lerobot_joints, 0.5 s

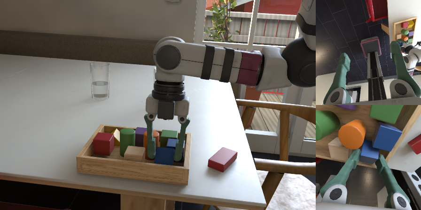R joints -4 13 98 21 -95 -88, 315 -314 53, -1 12 -99, -100 1 1, 38. L joints 92 -6 29 -162 113 -149, 523 -69 437, 0 0 -100, 0 -100 0, 100. Torso joints 870. Camera 268 271 386, 11 -93 -36, -99 -13 5
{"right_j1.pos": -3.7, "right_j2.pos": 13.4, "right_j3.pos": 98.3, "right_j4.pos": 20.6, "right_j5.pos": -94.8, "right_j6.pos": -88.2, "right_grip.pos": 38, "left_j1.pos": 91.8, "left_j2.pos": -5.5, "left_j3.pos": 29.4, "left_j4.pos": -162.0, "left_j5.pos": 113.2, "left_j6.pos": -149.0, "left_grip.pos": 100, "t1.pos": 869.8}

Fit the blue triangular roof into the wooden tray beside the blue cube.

{"right_j1.pos": -3.0, "right_j2.pos": 1.9, "right_j3.pos": 91.8, "right_j4.pos": -5.0, "right_j5.pos": -89.2, "right_j6.pos": -90.3, "right_grip.pos": 30, "left_j1.pos": 91.9, "left_j2.pos": -5.5, "left_j3.pos": 29.3, "left_j4.pos": -162.0, "left_j5.pos": 113.1, "left_j6.pos": -149.0, "left_grip.pos": 100, "t1.pos": 869.8}
